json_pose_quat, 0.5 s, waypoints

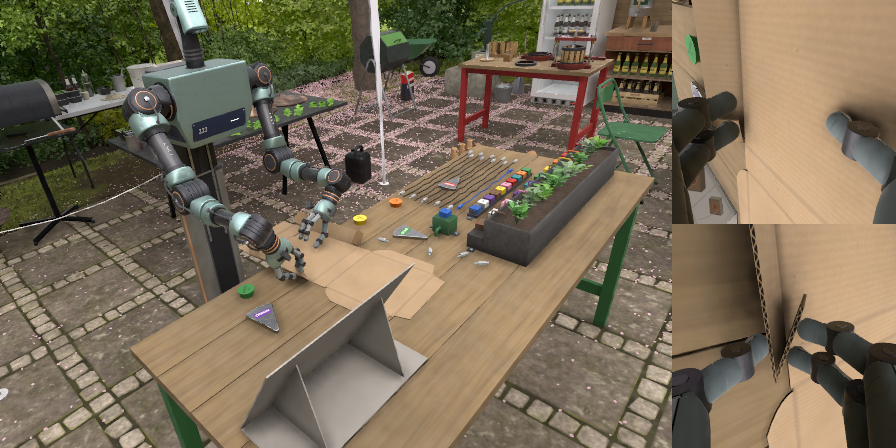R 587 -149 50, 0 52 -86, 3 86 51, 15, tips 0 -19 145, 12 17 145, -12 9 147. L 498 13 45, 3 -75 -66, -2 66 -75, 63, tips 0 39 145, 12 -41 147, -12 -41 146. Base. Camera 1465 -907 832, -59 65 -48, 76 64 -8
{"right": {"position": [0.587, -0.149, 0.050], "rotation": [0.005, -0.015, -0.963, -0.267], "gripper": 0.015, "thumb": [0.000, -0.019, 0.145], "index": [0.012, 0.017, 0.145], "middle": [-0.012, 0.009, 0.147]}, "left": {"position": [0.498, 0.013, 0.045], "rotation": [0.007, -0.015, 0.911, -0.413], "gripper": 0.063, "thumb": [0.000, 0.039, 0.145], "index": [0.012, -0.041, 0.147], "middle": [-0.012, -0.041, 0.146]}, "base": [0.000, 0.000, 0.000]}

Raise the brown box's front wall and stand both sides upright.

{"right": {"position": [0.520, -0.147, 0.109], "rotation": [0.001, 0.002, -0.940, -0.340], "gripper": 0.067, "thumb": [0.000, -0.043, 0.145], "index": [0.012, 0.041, 0.146], "middle": [-0.012, 0.042, 0.146]}, "left": {"position": [0.496, 0.012, 0.035], "rotation": [0.004, -0.016, 0.910, -0.415], "gripper": 0.088, "thumb": [0.000, 0.064, 0.144]}}
